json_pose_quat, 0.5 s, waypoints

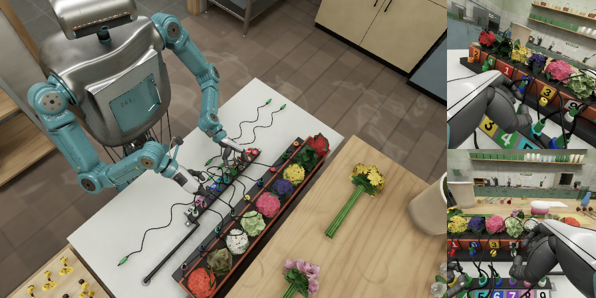R 545 -46 1028, 27 59 -77, 94 -34 7, 11, tips 18 28 107, 17 66 107, 6 43 74. L 561 106 928, 62 -61 -50, -70 -71 0, 5, tips 17 -32 106, 18 -61 108, 7 -44 74. Base. Camera 808 -325 1945, -30 40 -87, 74 67 5
{"right": {"position": [0.545, -0.046, 1.028], "rotation": [0.170, -0.762, -0.549, -0.298], "gripper": 0.011, "thumb": [0.018, 0.028, 0.107], "index": [0.017, 0.066, 0.107], "middle": [0.006, 0.043, 0.074]}, "left": {"position": [0.561, 0.106, 0.928], "rotation": [0.191, 0.801, -0.328, 0.463], "gripper": 0.005, "thumb": [0.017, -0.032, 0.106], "index": [0.018, -0.061, 0.108], "middle": [0.007, -0.044, 0.074]}, "base": [0.000, 0.000, 0.000]}

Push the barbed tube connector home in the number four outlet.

{"right": {"gripper": 0.012}, "left": {"position": [0.561, 0.104, 0.924], "rotation": [0.191, 0.801, -0.328, 0.462], "gripper": 0.000, "thumb": [0.017, -0.037, 0.106], "index": [0.018, -0.052, 0.108], "middle": [0.007, -0.044, 0.075]}}
